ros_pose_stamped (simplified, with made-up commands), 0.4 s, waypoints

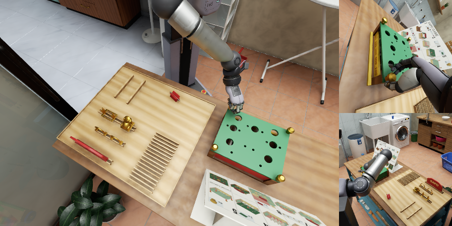R 532 -170 119, -1 0 -100, 98 -20 -1, 28, tips 13 19 105, 20 60 105, 6 60 105, -9 34 55. Base. Camera 725 -581 748, -43 23 -88, 51 86 -3
pose: {position: {x: 0.5319, y: -0.1704, z: 0.1193}, orientation: {x: -0.775, y: -0.632, z: 0.005, w: 0.005}}
gripper: {position: 0.0283}
thumb: {thumb_x: 0.0130, thumb_y: 0.0188, thumb_z: 0.1046}
index: {index_x: 0.0197, index_y: 0.0598, index_z: 0.1051}
middle: {middle_x: 0.0057, middle_y: 0.0596, middle_z: 0.1052}
ring: {ring_x: -0.0087, ring_y: 0.0339, ring_z: 0.0552}
base: {forward: 0.0000, left: 0.0000, turn_left: 0.000}

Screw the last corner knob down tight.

pose: {position: {x: 0.5327, y: -0.1693, z: 0.1196}, orientation: {x: -0.416, y: -0.909, z: -0.003, w: -0.001}}
gripper: {position: 0.0284}
thumb: {thumb_x: 0.0128, thumb_y: 0.0191, thumb_z: 0.1046}
index: {index_x: 0.0197, index_y: 0.0597, index_z: 0.1050}
middle: {middle_x: 0.0057, middle_y: 0.0595, middle_z: 0.1052}
ring: {ring_x: -0.0087, ring_y: 0.0340, ring_z: 0.0553}
base: {forward: 0.0001, left: 0.0000, turn_left: 0.000}
